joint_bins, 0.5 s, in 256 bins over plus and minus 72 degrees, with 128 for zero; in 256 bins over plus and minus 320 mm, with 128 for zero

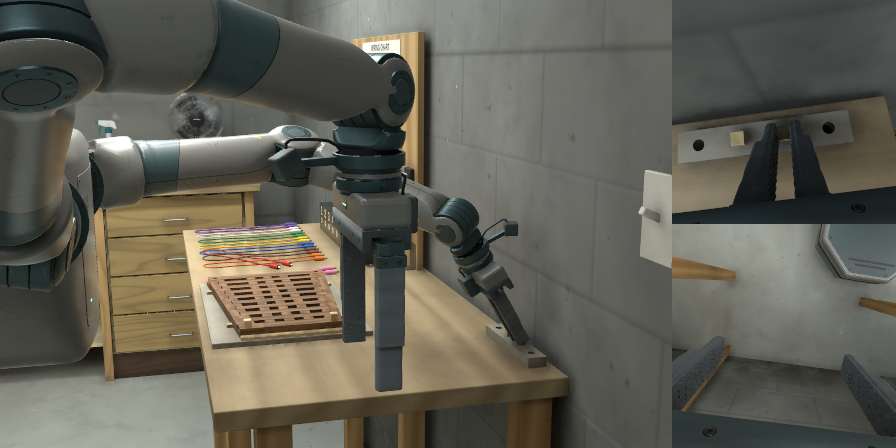R joints -11 120 18 123 -62 78 -142, 429 -424 263, 0 0 -100, 0 100 0, 128. L joints 93 23 -115 66 -103 49 54, 874 201 39, 50 1 -87, 1 -100 0, 14. Torso joints 709. Base. Camera 235 -1193 550, 20 96 -19, 98 -21 -1

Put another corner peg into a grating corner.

128 128 128 128 128 128 128 255 135 134 130 135 131 134 126 0 128 128 128 128
